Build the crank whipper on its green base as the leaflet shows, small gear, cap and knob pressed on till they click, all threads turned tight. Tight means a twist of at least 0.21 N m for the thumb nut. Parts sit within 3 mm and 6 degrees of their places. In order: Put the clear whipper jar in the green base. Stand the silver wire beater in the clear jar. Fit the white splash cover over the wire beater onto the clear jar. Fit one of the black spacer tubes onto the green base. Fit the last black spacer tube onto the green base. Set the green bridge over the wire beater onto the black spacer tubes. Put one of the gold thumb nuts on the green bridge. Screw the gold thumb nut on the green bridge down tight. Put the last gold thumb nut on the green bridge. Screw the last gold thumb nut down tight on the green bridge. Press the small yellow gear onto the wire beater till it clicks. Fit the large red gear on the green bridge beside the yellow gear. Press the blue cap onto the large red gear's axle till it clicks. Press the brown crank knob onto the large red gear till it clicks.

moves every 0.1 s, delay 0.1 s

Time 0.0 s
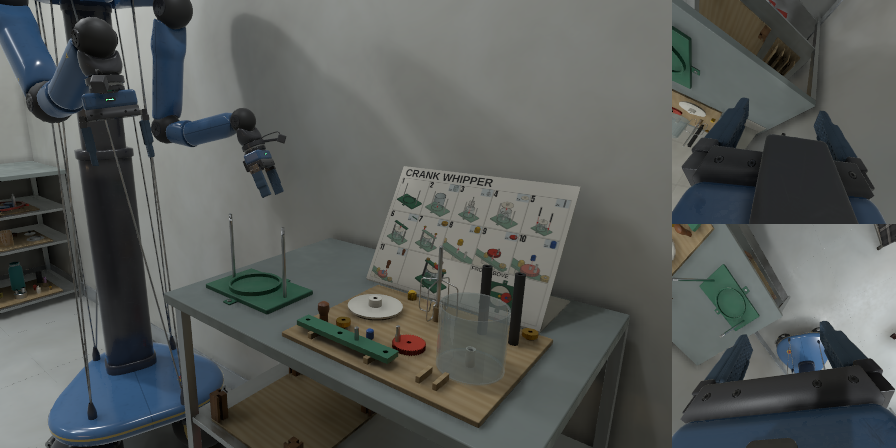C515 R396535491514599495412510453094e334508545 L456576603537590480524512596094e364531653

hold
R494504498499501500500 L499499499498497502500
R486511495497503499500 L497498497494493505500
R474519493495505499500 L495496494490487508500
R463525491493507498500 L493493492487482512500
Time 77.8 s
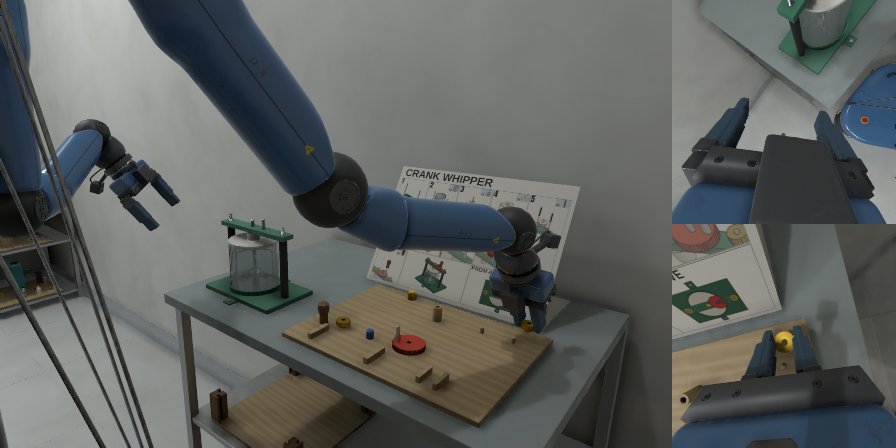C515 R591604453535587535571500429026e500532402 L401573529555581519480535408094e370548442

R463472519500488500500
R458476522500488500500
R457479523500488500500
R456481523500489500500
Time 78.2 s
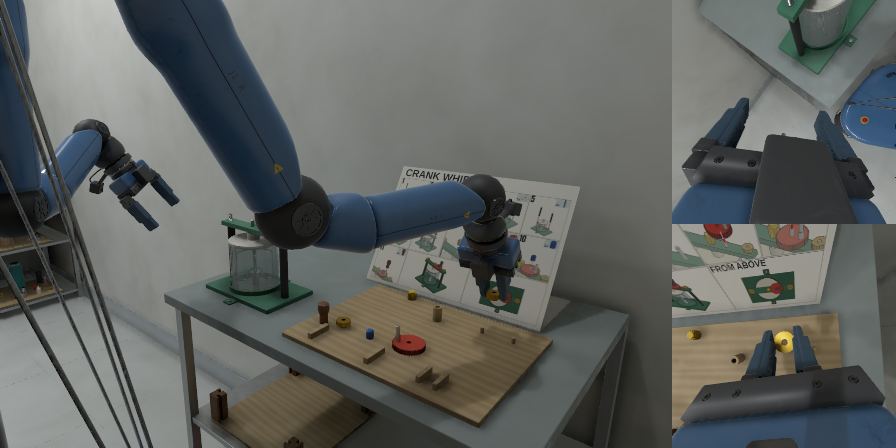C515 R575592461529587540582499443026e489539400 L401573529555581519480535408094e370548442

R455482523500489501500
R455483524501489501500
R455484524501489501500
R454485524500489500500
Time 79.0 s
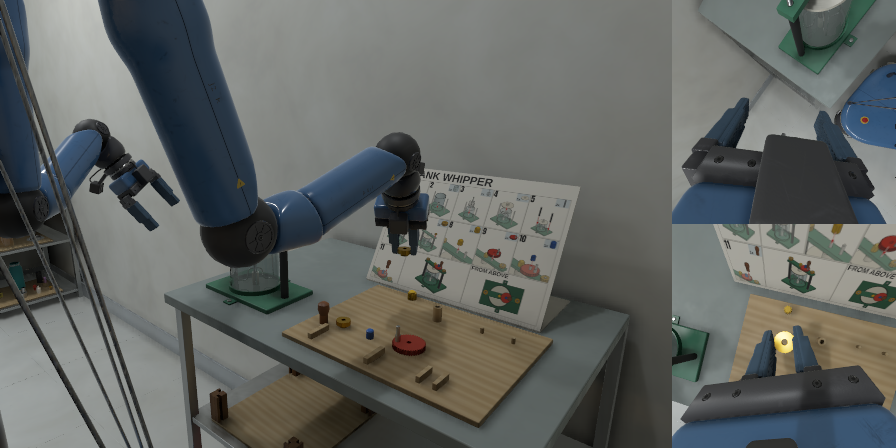C515 R534577482514587547596500472026e471544399 L401573529555581519480535408094e370548442

R454487523501489500500
R454487523501489501500
R454488523500490501500
R454489524500490500500
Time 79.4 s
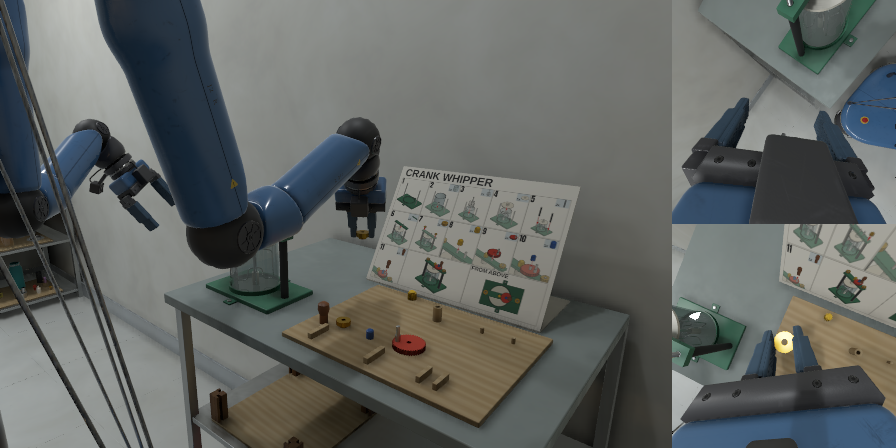C515 R514572492506587549599500488026e466545400 L401573529555581519480535408094e370548442

R453489524500489500500
R454489523500489501500
R454489523500489501500
R453490523500489500500
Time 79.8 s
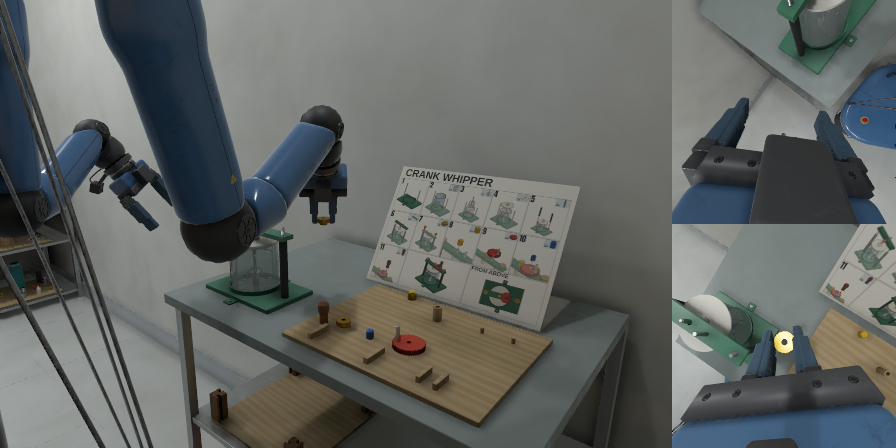C515 R493567502498587549600500504026e463544404 L401573529555581519480535408094e370548442

R453491523500489500500
R453491523501489501500
R453492523501489501500
R453493523500489500500
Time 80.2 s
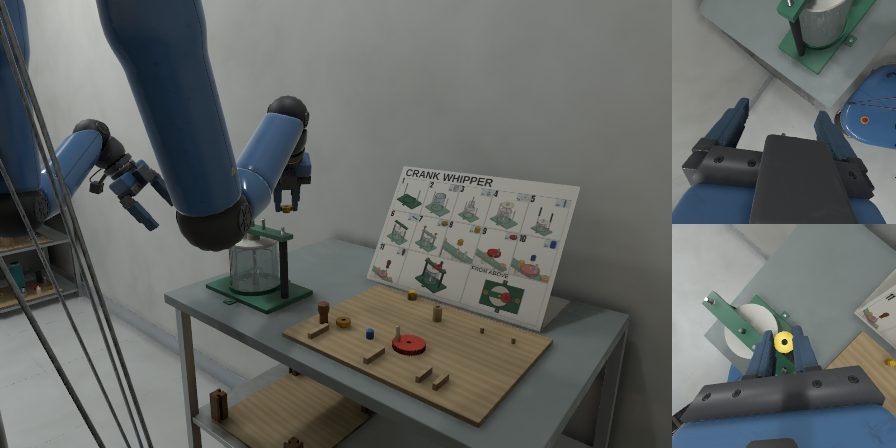C515 R472563512490587549598500521026e460543411 L401573529555581519480535408094e370548442

R453495523500488500500
R453497522500488501500
R454501522500487501500
R458506520500487500500
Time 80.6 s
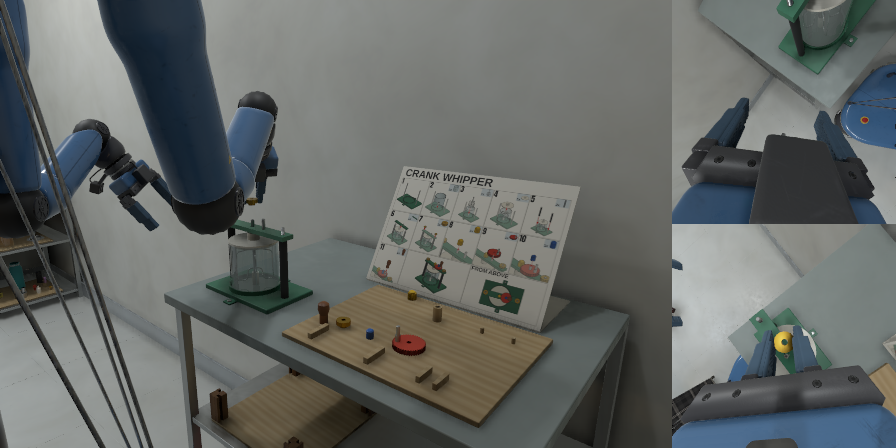C515 R451562522481587546592500538026e456539420 L401573529555581519480535408094e370548442

R470511514501489500500
R484513507501492500500
R494509502
hold
